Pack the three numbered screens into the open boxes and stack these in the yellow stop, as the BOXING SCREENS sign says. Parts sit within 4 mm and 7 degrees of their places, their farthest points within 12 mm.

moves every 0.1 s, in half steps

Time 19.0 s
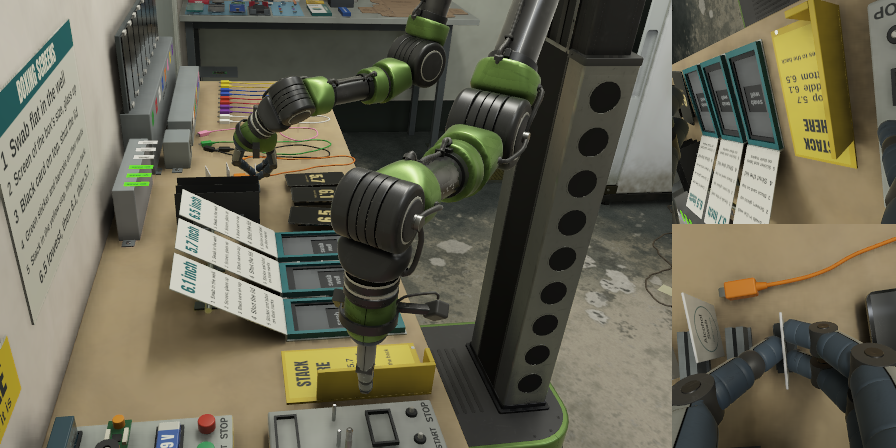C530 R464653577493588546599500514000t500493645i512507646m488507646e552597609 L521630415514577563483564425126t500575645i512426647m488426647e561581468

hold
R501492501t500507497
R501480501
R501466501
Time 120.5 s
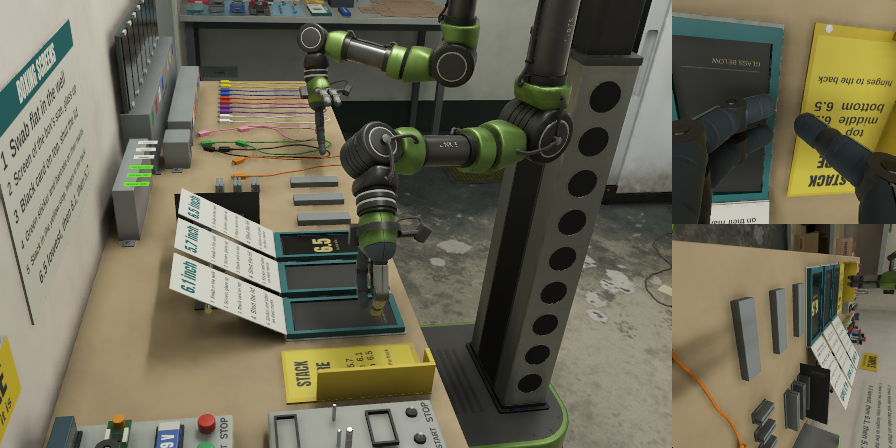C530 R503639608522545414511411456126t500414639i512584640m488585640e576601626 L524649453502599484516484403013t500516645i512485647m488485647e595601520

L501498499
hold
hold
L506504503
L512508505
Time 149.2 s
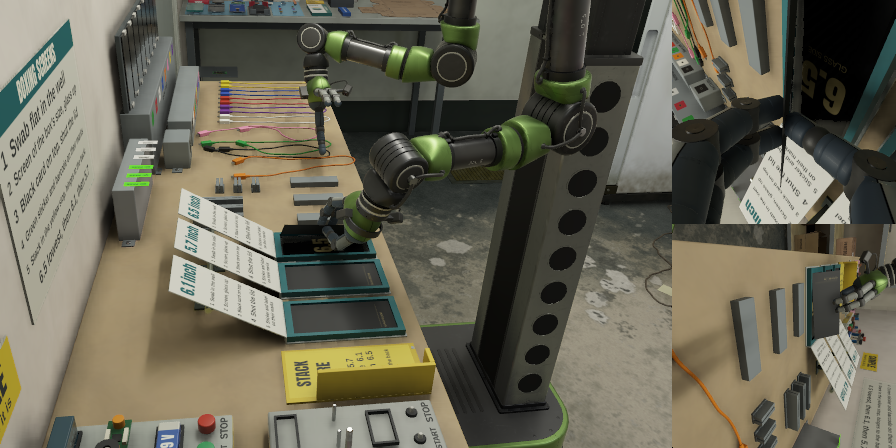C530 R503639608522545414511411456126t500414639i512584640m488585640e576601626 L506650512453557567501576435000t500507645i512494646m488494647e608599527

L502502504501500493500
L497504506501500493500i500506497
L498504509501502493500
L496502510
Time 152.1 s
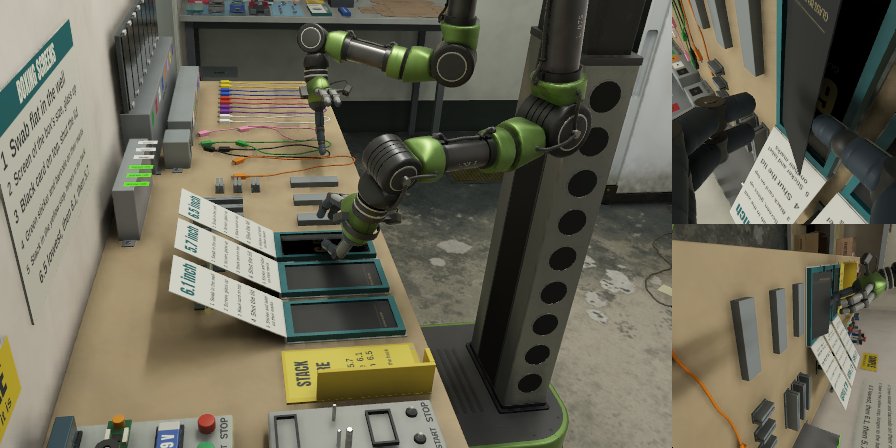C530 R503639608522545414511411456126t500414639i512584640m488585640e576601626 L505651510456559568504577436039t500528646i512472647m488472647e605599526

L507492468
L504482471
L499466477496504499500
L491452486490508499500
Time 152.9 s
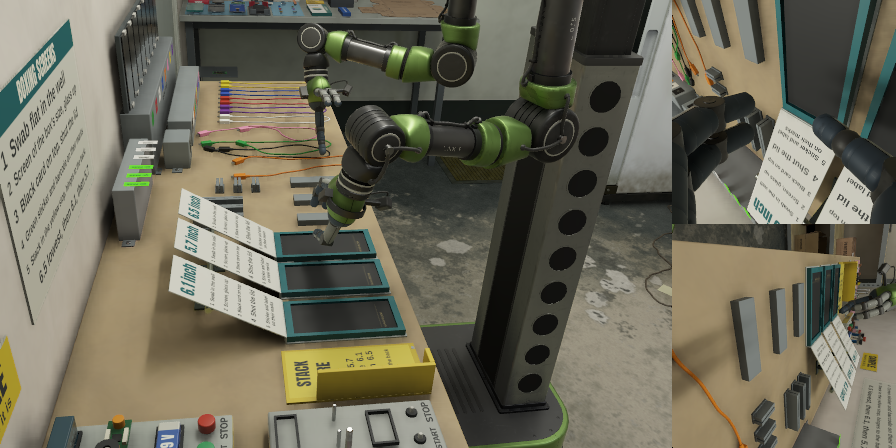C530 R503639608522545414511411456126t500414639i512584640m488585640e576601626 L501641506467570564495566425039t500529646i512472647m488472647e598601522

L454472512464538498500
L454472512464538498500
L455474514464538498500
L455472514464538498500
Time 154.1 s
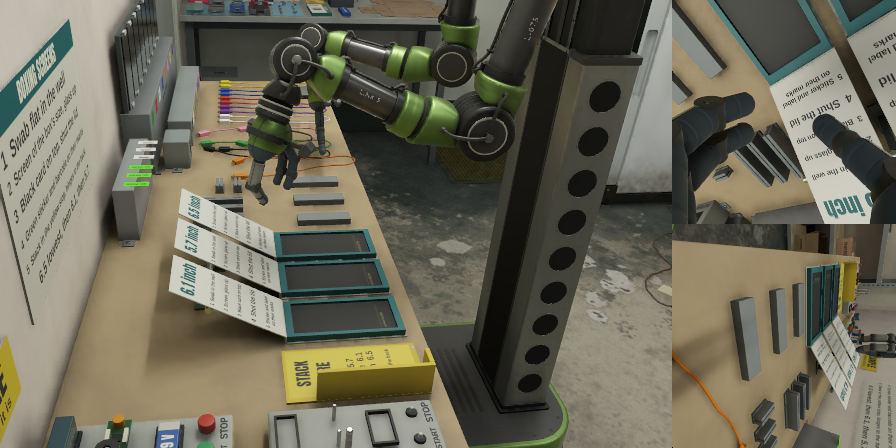C530 R503639608522545414511411456126t500414639i512584640m488585640e576601626 L479630511503598522445520419039t500529646i512472647m488472647e570599517

L434478511474530496500
L417482506483524492500
L397486499494518492500
L381490495502510489500
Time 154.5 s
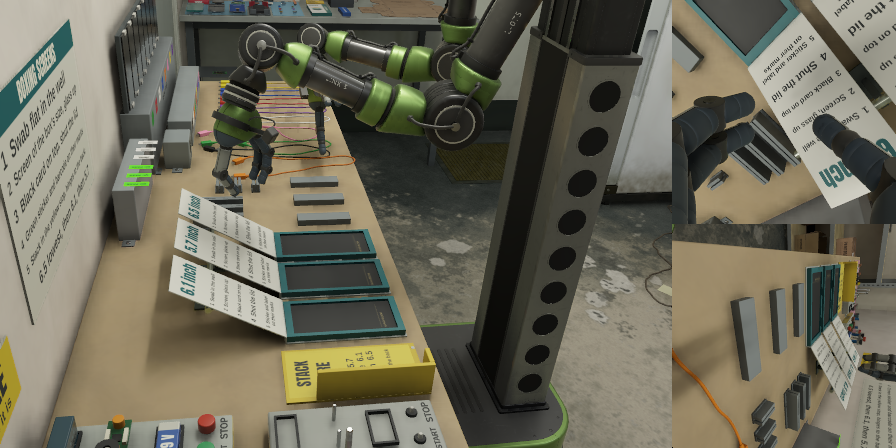C530 R503639608522545414511411456126t500414639i512584640m488585640e576601626 L465628511509599512435515425039t500529646i512472647m488472647e557595518

L371492492509506490500
L369492490512502489500
L392494492511500491500
L420494493509500492500
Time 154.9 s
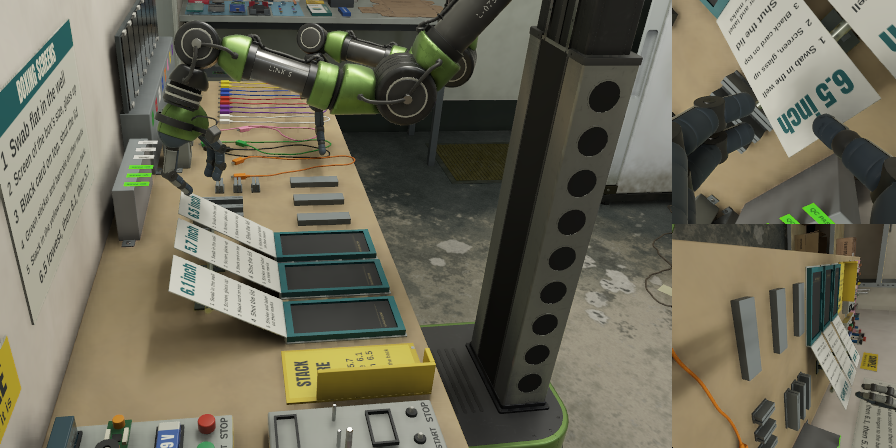C530 R503639608522545414511411456126t500414639i512584640m488585640e576601626 L445627510516597518436524427039t500529646i512472647m488472647e535583516

L457496497
L480496498
hold
hold
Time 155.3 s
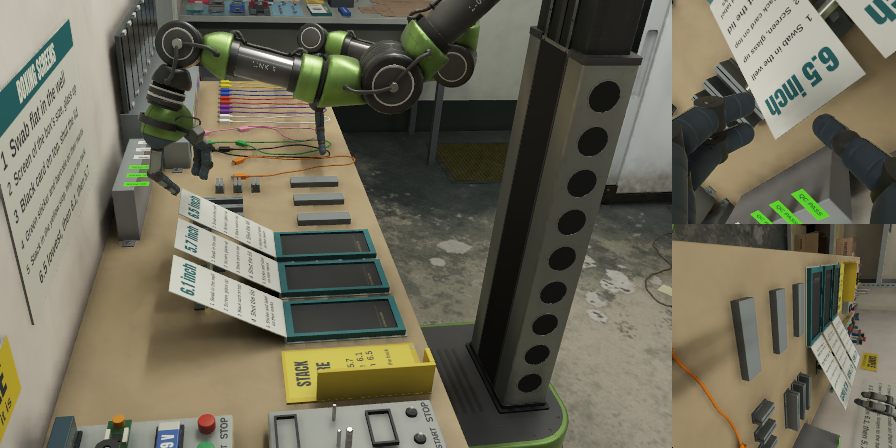C530 R503639608522545414511411456126t500414639i512584640m488585640e577601626 L441627510518597519436526428039t500529646i512472647m488472647e529578515

hold
hold
L496512499
L490526499
L490540499501500499500
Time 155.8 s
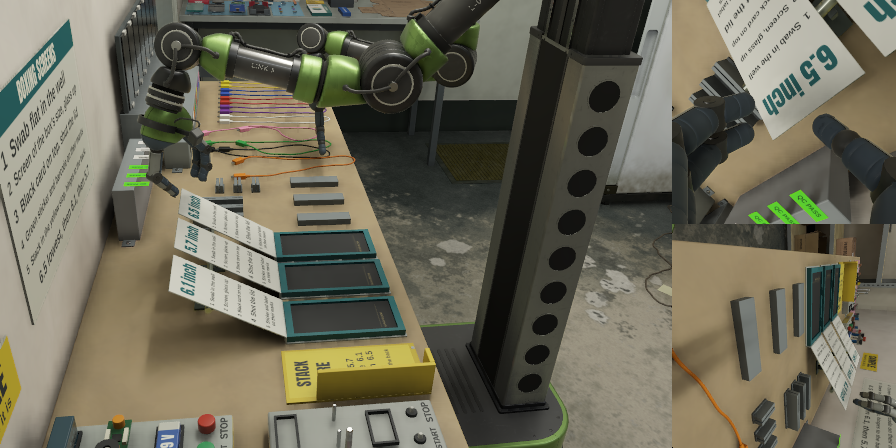C530 R503639608522545414511411456126t500414639i512584640m488585640e577601626 L441628509518597519436526428039t500529646i512472647m488472647e528578515

L494546500504500498500
L510536501505500497500
L528516501505498497500
L554474506500498500500
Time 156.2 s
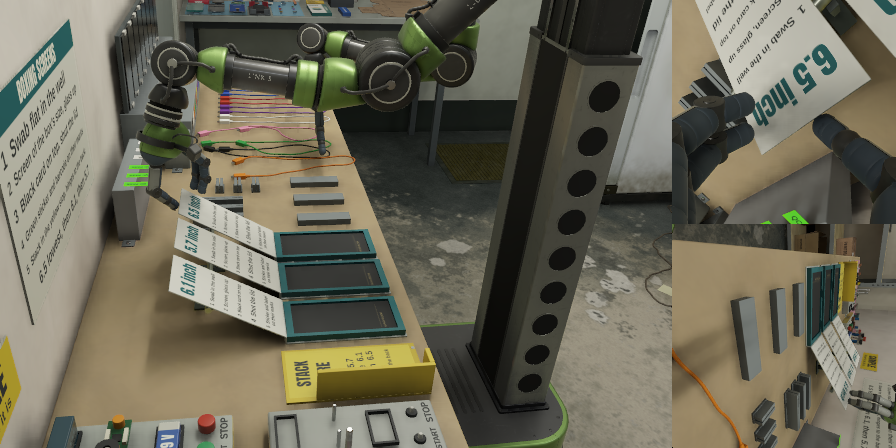C530 R503639608522545414511411456126t500414639i512584640m488585640e577601626 L441634510519596522436529428039t500529646i512472647m488472647e528577515

L577436510496500504500
L600416514489500509500
L614414516487500512500
L626426519483500517500
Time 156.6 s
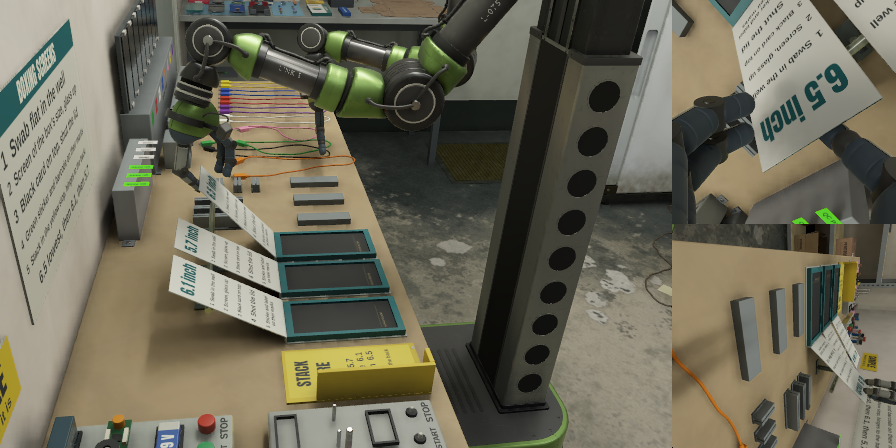C530 R503639608522545414511411456126t500414639i512584640m488585640e577601626 L452626511516597519436525427039t500529646i512472647m488472647e541587517

L633438520478500518500
L640456521476500521500
L644472519474500523500
L648492517474500523500
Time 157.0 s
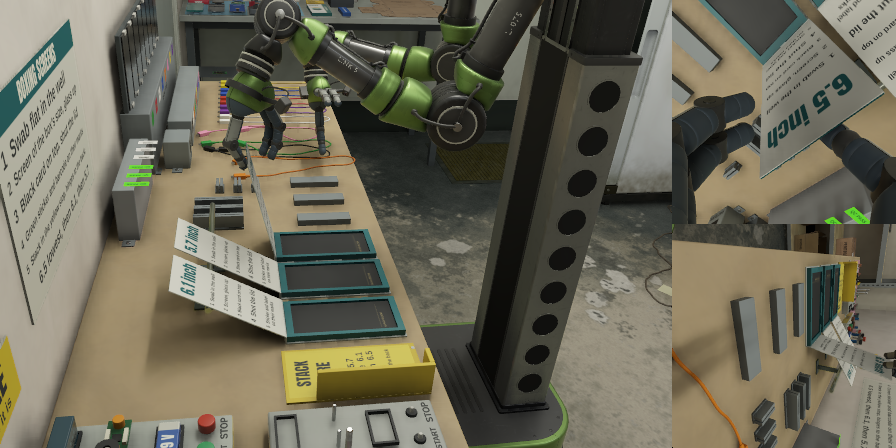C530 R503639608522545414511411456126t500414639i512584640m488585640e576601626 L474616515503600505434506425039t500529646i512472647m488472647e562597520

L647510516474500523500
L642530515474500523500
L635548517476500521500
L628566516477500520500
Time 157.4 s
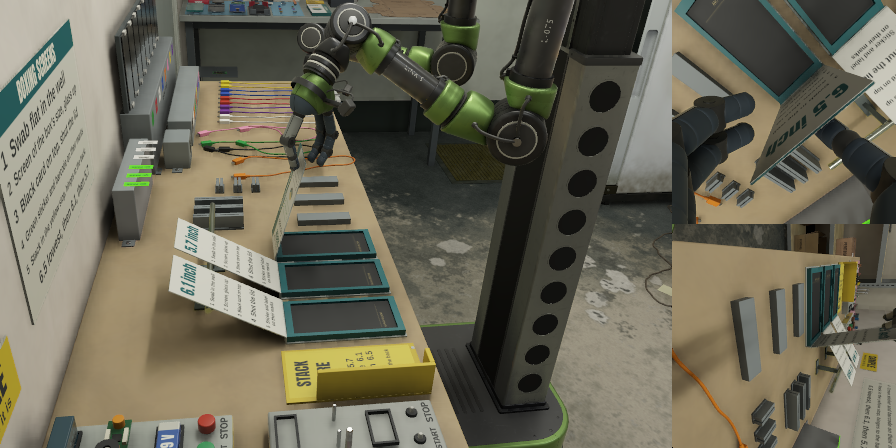C530 R503639608522545414511411456126t500414639i512584640m488585640e576601626 L497619518491599491435487425039t500529646i512472647m488472647e590601518

L620580516477500520500
L606594514478500518500
L593602513478502518500
L573604512484502515500
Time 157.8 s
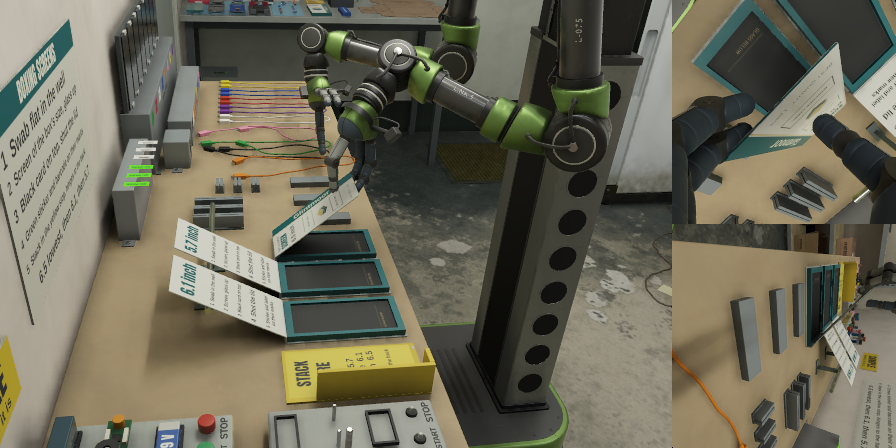C530 R503639608522545414511411456126t500414639i512584640m488585640e576601626 L514633521481596478437471428039t500529646i512472647m488472647e612598507

L557598508487502512500
L544586507491500510500
L540572506493500507500
L540554506
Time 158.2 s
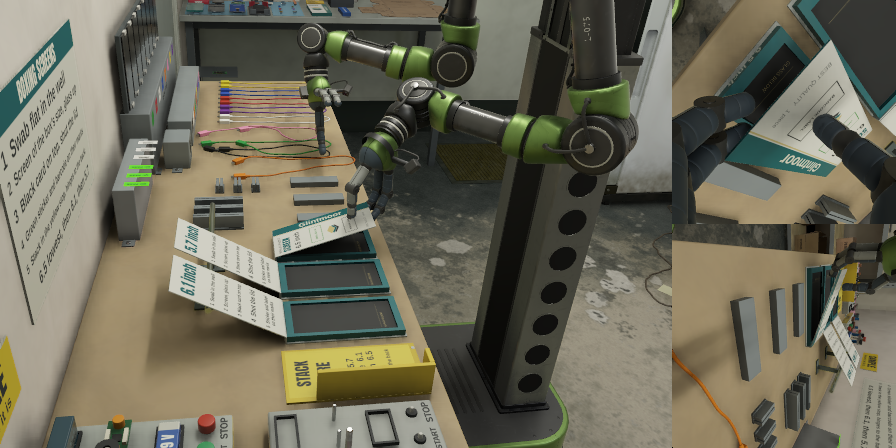C530 R503639608522545414511411456126t500414639i512584640m488585640e576601626 L522648522475592472439462431039t500529646i512472647m488472647e616595499

L541536505
L537512504503500497500
L531490501507500493500
L517466499513500488500
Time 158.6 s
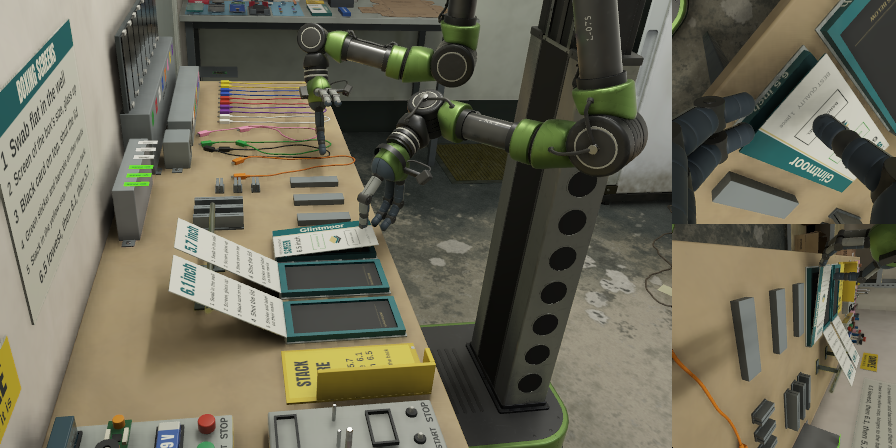C530 R503639608522545414511411456126t500414639i512584640m488585640e576601626 L528651523475593472438462431039t500529646i512472647m488472647e617594494

L504454498516500485500
L500460497513500488500
hold
hold
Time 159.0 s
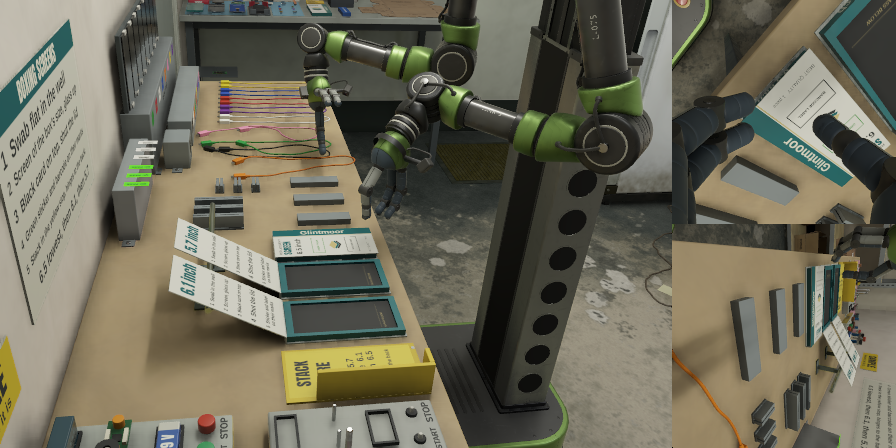C530 R503639608522545414511411456126t500414639i512584640m488585640e576601626 L528646523481596479436472428039t500529646i512472647m488472647e620594496

hold
L500498500
hold
L496496496
L485494487503500497500
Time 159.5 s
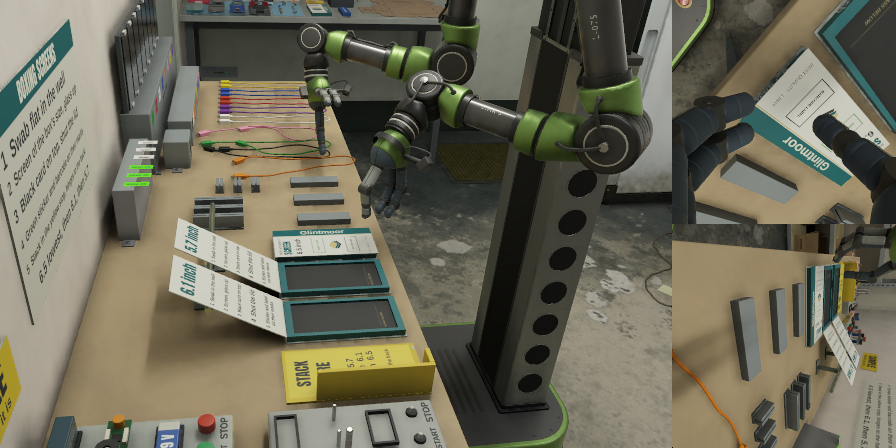C530 R503639608522545414511411456126t500414639i512584640m488585640e576601626 L528645522481596480436472428039t500529646i512472647m488472647e620594497

L465486474505500494500
L437478454511498491500
L413468438513498488500
L395462425515500486500
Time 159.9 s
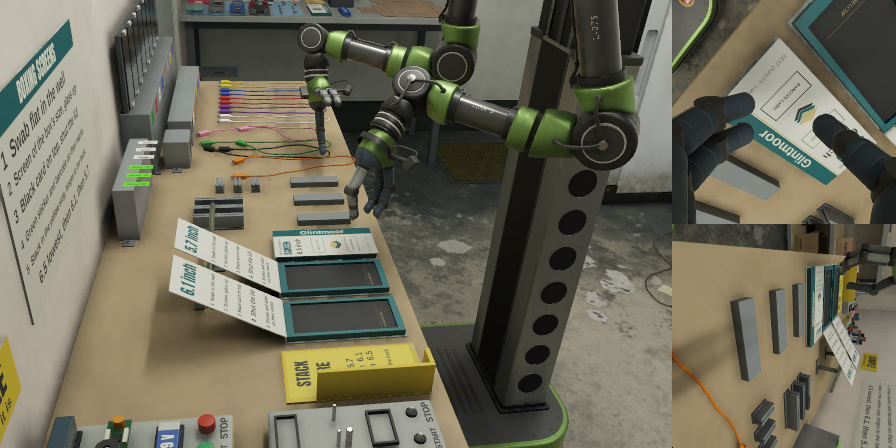C530 R503639608522545414512411456126t500414639i512584640m488585640e576601626 L520643517486598484435479427039t500529646i512472647m488472647e619596506

L388458418515500486500
L386458414515500486500
L386458411516500485500
L386456411516500485500
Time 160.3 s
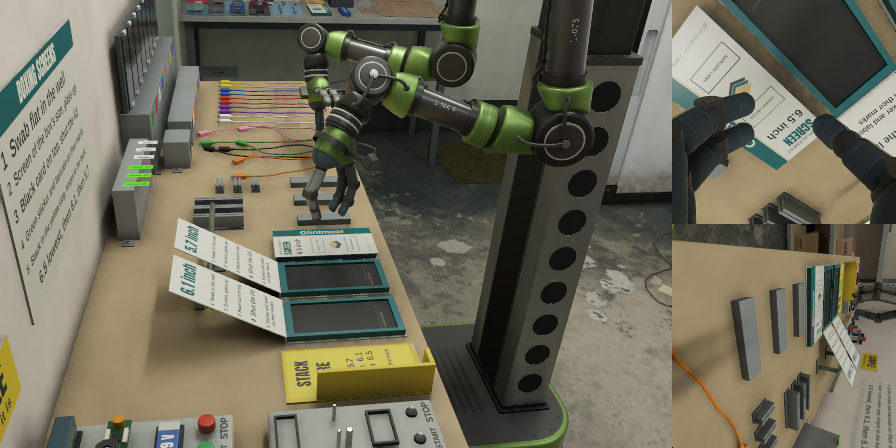C530 R503639608522545414511411456126t500414639i512584640m488585640e576601626 L502637504494600493434491425039t500529646i512472647m488472647e602600517

L385458416516500485500
L384458420516500485500
L381464429516500485500
L378468439516500485500
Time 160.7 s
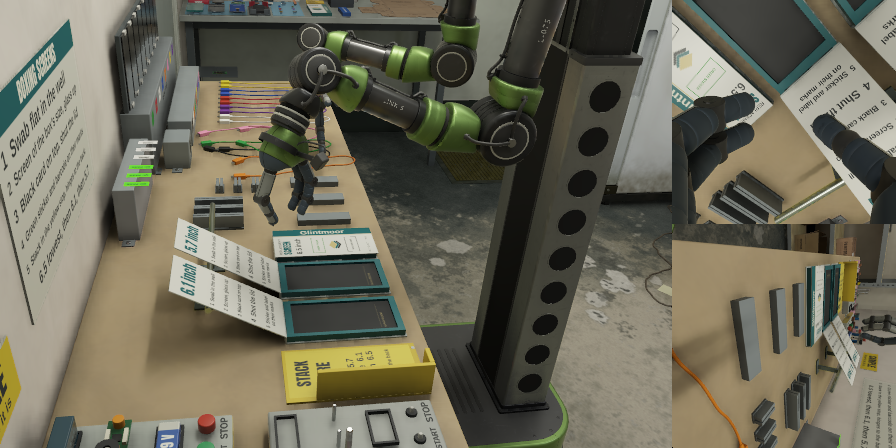C530 R503639608522545414511411456126t500414639i512584640m488585640e576601626 L487631492502600502434503425039t500529646i512472647m488472647e575600515

L373476453516500485500
L366482466515500486500
L364488478515500486500
L365492483513500488500
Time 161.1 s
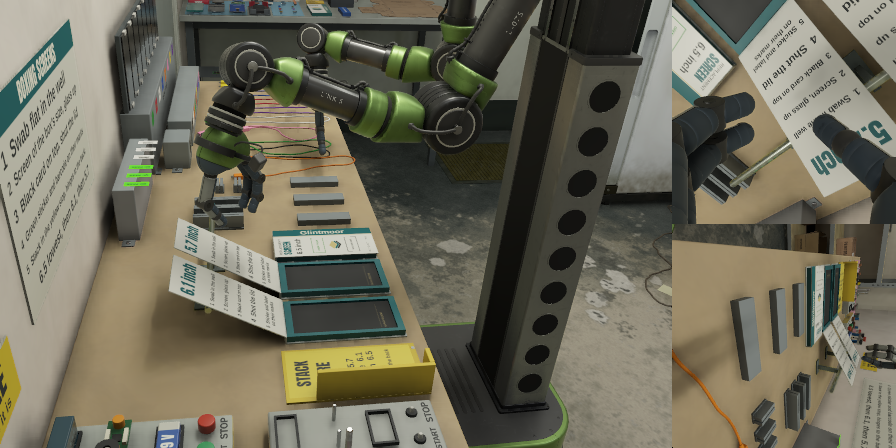C530 R503639608522545414511411456126t500414639i512584640m488585640e576601626 L466628484511599511435516426039t500529646i512472647m488472647e550591509

L382494491514500491500
L409494494509500492500
L443496497507500495500
L472496499
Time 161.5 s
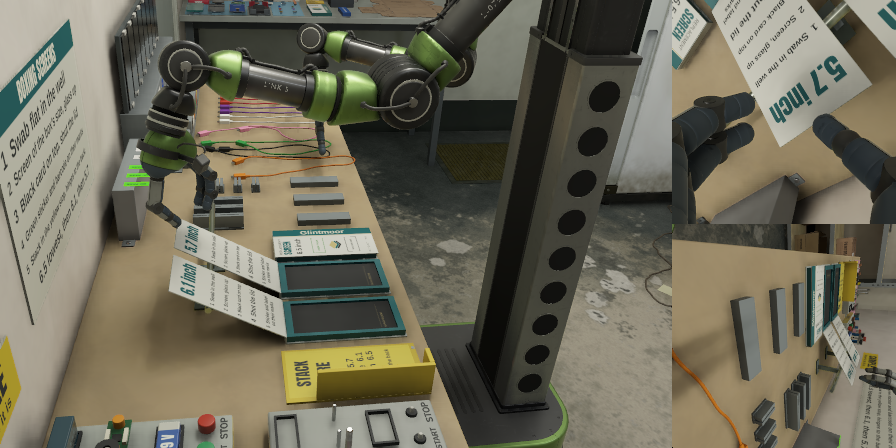C530 R503639608522545414511411456126t500414639i512584640m488585640e577601626 L448627482517597518436525427039t500529646i512472647m488472647e532580504

hold
hold
hold
hold
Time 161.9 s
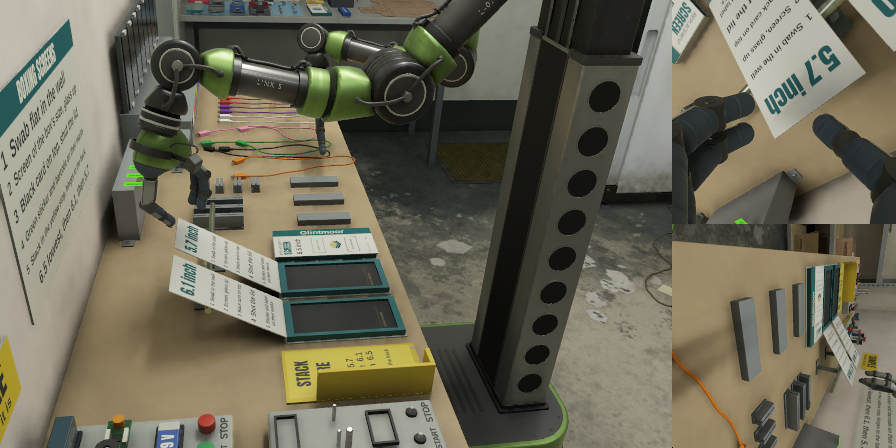C530 R503639608522545414511411456126t500414639i512584640m488585640e577601626 L445627482518597519436526427039t500529646i512472647m488472647e531578504

L497512500
L493526499501500501500
L491542498503500500500
L496546499504500498500
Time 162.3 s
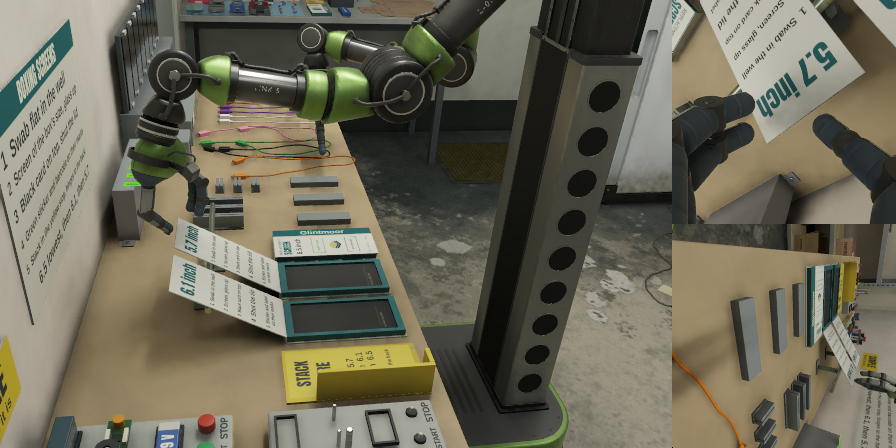C530 R503639608522545414511411456126t500414639i512584640m488585640e577601626 L444630482518596520436526428039t500529646i512472647m488472647e530578504

L510536501505500497500
L527514503505500497500
L554474506501500499500
L577436510496500504500
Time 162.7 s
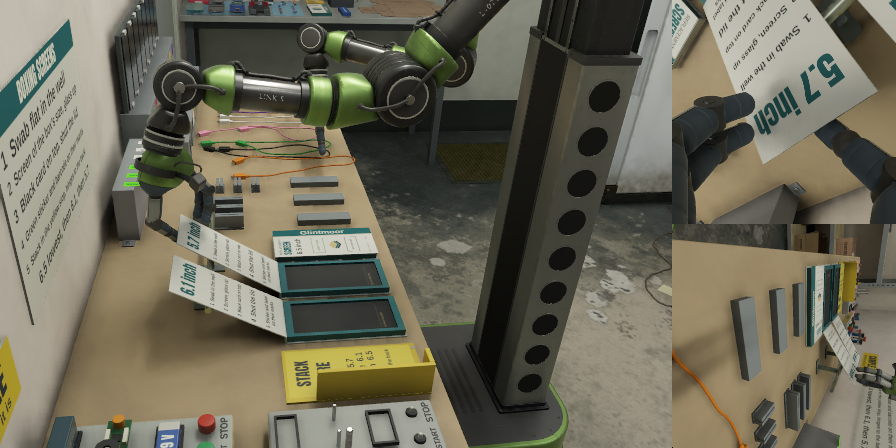C530 R503639608522545414511411456126t500414639i512584640m488585640e577601626 L447634483519596522437529428039t500529646i512472647m488472647e532579503

L600416514489500509500
L614414519485500514500
L626424521483500517500
L633438522480500520500
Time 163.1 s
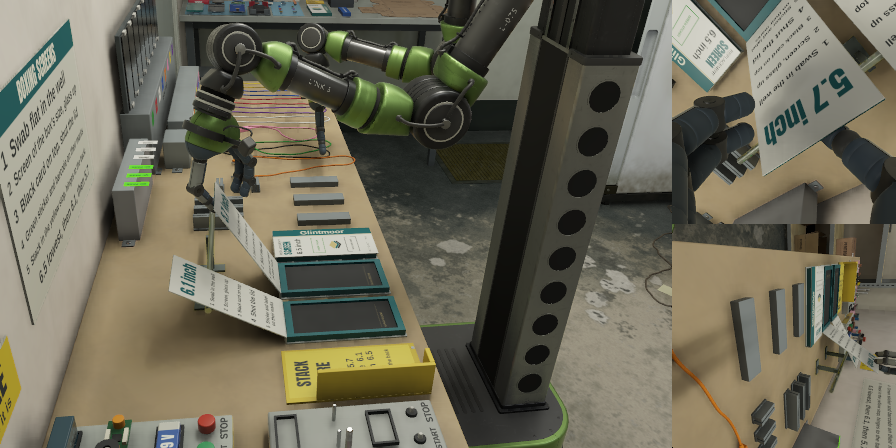C530 R503639608522545414511411456126t500414639i512584640m488585640e577601626 L463621485512598515435520427039t500529646i512472647m488472647e547590508

L640456521477500520500
L644472519474500523500
L645492517473500521500
L647510516474500523500
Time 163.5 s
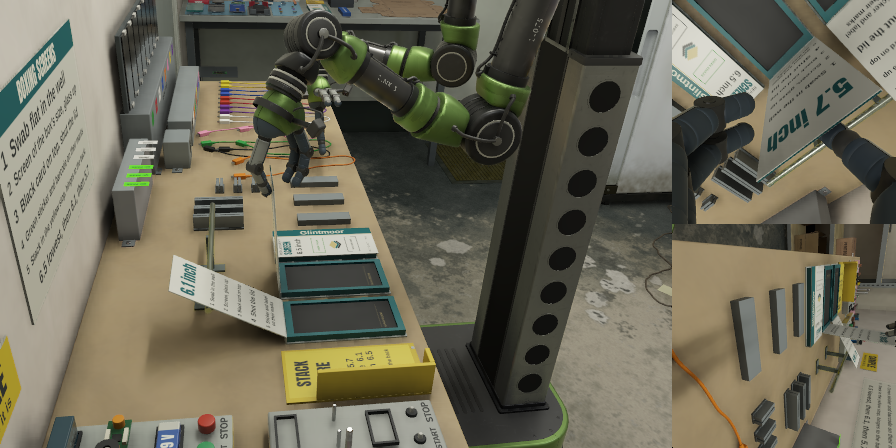C530 R503639608522545414511411456126t500414639i512584640m488585640e576601626 L487616489499600500434499425039t500529646i512472647m488472647e572599514

L644530516474500523500
L637548518476500521500
L628564518476500521500
L619580518477500520500
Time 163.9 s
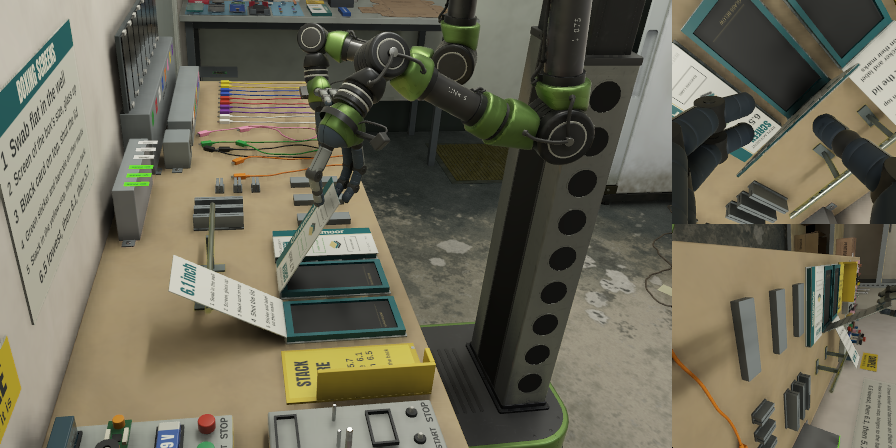C530 R503639608522545414511411456126t500414639i512584640m488585640e576601626 L508624492487598486435481426039t500529646i512472647m488472647e604600519

L606594517478500518500
L593602516480500520500
L574604513483500517500
L559598510487502512500
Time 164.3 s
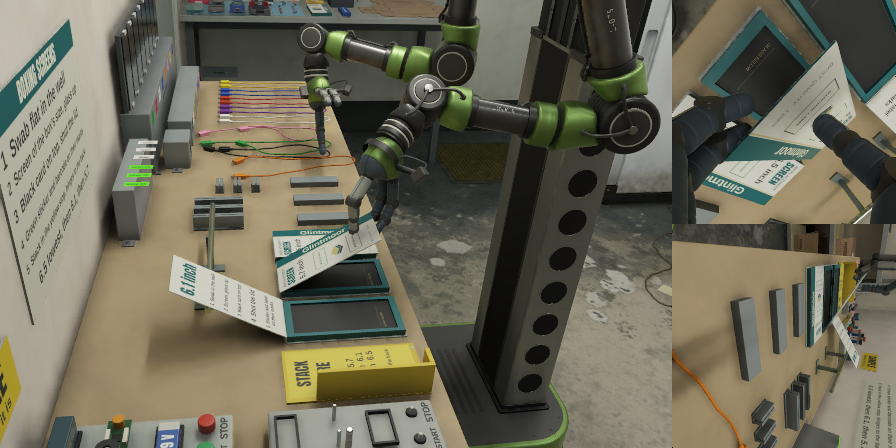C530 R503639608522545414512411456126t500414639i512584640m488585640e576601626 L522639494478594475438466429039t500529646i512472647m488472647e630592516

L544586507491502510500
L540572506493500507500
L540554506
L541536505
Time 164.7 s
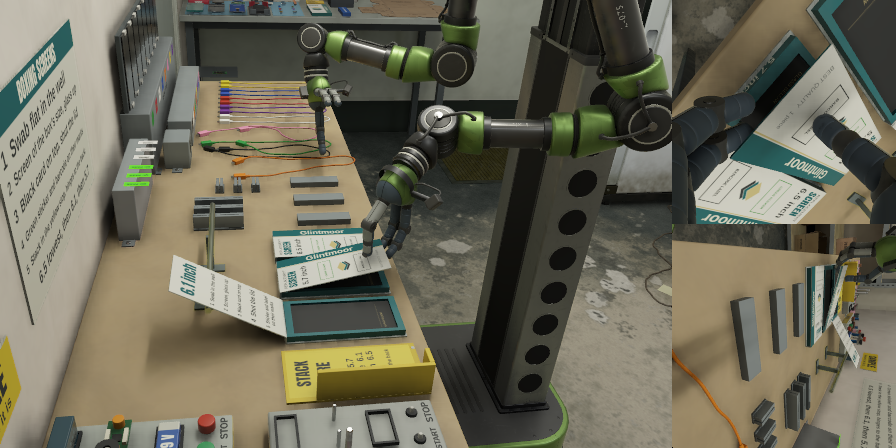C530 R503639608522545414511411456126t500414639i512584640m488585640e576601626 L528651495474592471439461431039t500529646i512472647m488472647e636589511

L537512504503500497500
L533490502507500493500
L517468499513500488500
L504454498515500486500
